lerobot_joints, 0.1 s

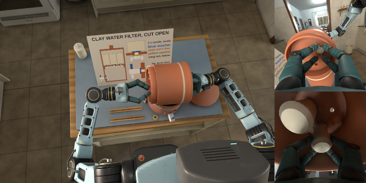R joints 15 33 -25 94 137 -80 127, 395 -61 1099, -22 95 21, -60 3 -80, 39, tips 19 -24 130, 19 31 130, -19 23 130, -19 -16 131. L joints 3 33 -8 112 118 -73 8, 395 82 1106, -2 -100 -4, -98 3 -18, 10, tips 19 13 131, 19 -13 131, -19 -13 131, -19 13 131. Torso joints 790. Base. Camera 116 150 1941, 32 -3 -95, -11 -99 0
{"right_j1.pos": 14.8, "right_j2.pos": 32.9, "right_j3.pos": -24.9, "right_j4.pos": 93.9, "right_j5.pos": 137.4, "right_j6.pos": -79.7, "right_j7.pos": 127.0, "right_grip.pos": 35, "right_thumb_x.pos": 19.4, "right_thumb_y.pos": -24.3, "right_thumb_z.pos": 130.1, "right_index_x.pos": 18.6, "right_index_y.pos": 31.1, "right_index_z.pos": 130.0, "right_middle_x.pos": -18.6, "right_middle_y.pos": 23.0, "right_middle_z.pos": 129.9, "right_ring_x.pos": -18.6, "right_ring_y.pos": -15.5, "right_ring_z.pos": 131.0, "left_j1.pos": 3.1, "left_j2.pos": 33.4, "left_j3.pos": -8.1, "left_j4.pos": 111.9, "left_j5.pos": 117.8, "left_j6.pos": -73.5, "left_j7.pos": 8.0, "left_grip.pos": 9, "left_thumb_x.pos": 18.9, "left_thumb_y.pos": 13.2, "left_thumb_z.pos": 130.9, "left_index_x.pos": 18.6, "left_index_y.pos": -13.2, "left_index_z.pos": 130.8, "left_middle_x.pos": -18.6, "left_middle_y.pos": -13.4, "left_middle_z.pos": 130.7, "left_ring_x.pos": -18.6, "left_ring_y.pos": 12.8, "left_ring_z.pos": 130.6, "t1.pos": 790.3, "forward.pos": 0.0, "left.pos": 0.0, "turn_left.pos": 0.0}

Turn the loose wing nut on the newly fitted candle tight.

{"right_j1.pos": 14.9, "right_j2.pos": 32.7, "right_j3.pos": -25.0, "right_j4.pos": 93.3, "right_j5.pos": 137.6, "right_j6.pos": -80.4, "right_j7.pos": 126.7, "right_grip.pos": 22, "right_thumb_x.pos": 18.1, "right_thumb_y.pos": -2.1, "right_thumb_z.pos": 122.9, "right_index_x.pos": 20.6, "right_index_y.pos": -3.4, "right_index_z.pos": 117.2, "right_middle_x.pos": -16.6, "right_middle_y.pos": -8.0, "right_middle_z.pos": 114.9, "right_ring_x.pos": -16.6, "right_ring_y.pos": 17.4, "right_ring_z.pos": 111.0, "left_j1.pos": 3.9, "left_j2.pos": 36.3, "left_j3.pos": -10.6, "left_j4.pos": 111.9, "left_j5.pos": 120.3, "left_j6.pos": -70.7, "left_j7.pos": 22.2, "left_grip.pos": 9, "left_thumb_x.pos": 18.9, "left_thumb_y.pos": 13.3, "left_thumb_z.pos": 130.9, "left_index_x.pos": 18.6, "left_index_y.pos": -12.5, "left_index_z.pos": 131.1, "left_middle_x.pos": -18.6, "left_middle_y.pos": -13.2, "left_middle_z.pos": 130.7, "left_ring_x.pos": -18.6, "left_ring_y.pos": 12.9, "left_ring_z.pos": 130.5, "t1.pos": 790.6, "forward.pos": -0.1, "left.pos": 0.0, "turn_left.pos": 0.0}
